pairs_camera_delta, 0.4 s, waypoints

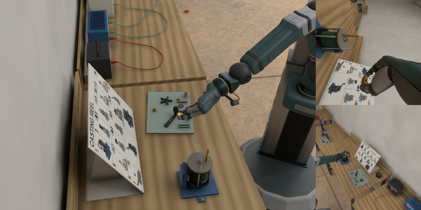R 84 32 1109, -81 40 43, -29 38 -88, 12, tips 15 28 125, 15 68 125, 7 44 68. Base. Camera 969, 0 -75 -66

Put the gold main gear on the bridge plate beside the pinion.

position x=+52 y=+44 z=-70 rotation rx=+6.7 ry=+0.5 rz=-12.4 grip=-12 thumb thumb_x=+0 thumb_y=+5 thumb_z=-1 index index_x=+1 index_y=-5 index_z=-1 middle middle_x=+0 middle_y=+0 middle_z=-1 | base forward=+0 left=+0 turn_left=+0.0
